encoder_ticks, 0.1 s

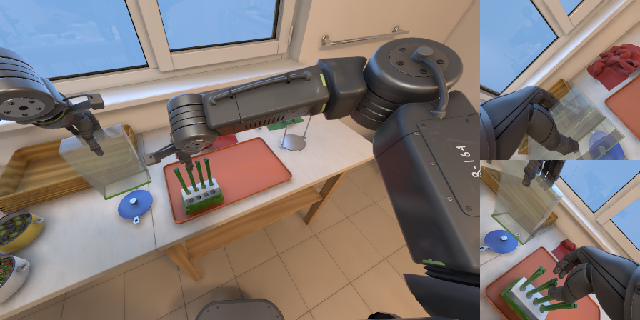R joints 110 9 -99 108 70 -66 78, 442 120 197, 0 0 -100, 87 49 0, 21, tips 12 22 105, 20 56 105, 6 56 106, -8 34 55, -18 32 50. L joints 152 67 -138 125 77 -78 78, 466 319 256, 0 0 -100, -90 -43 0, 51, tips 12 -2 105, 17 -66 105, 3 -66 105, -10 -65 102, -23 -72 92. Torso joints 703. Base. Head -3 47. Camera 133 -1 533, 68 -3 -73, -5 -100 0
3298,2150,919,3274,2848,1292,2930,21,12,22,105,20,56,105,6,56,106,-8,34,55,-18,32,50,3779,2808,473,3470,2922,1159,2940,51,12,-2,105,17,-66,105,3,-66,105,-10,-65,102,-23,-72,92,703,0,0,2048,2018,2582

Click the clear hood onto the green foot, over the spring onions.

3292,2145,915,3265,2843,1295,2928,21,12,22,105,20,55,105,6,56,106,-9,34,55,-18,32,50,3779,2809,473,3470,2922,1159,2939,36,11,-16,105,17,-56,103,4,-63,105,-10,-62,102,-23,-72,92,703,0,0,2048,2018,2582
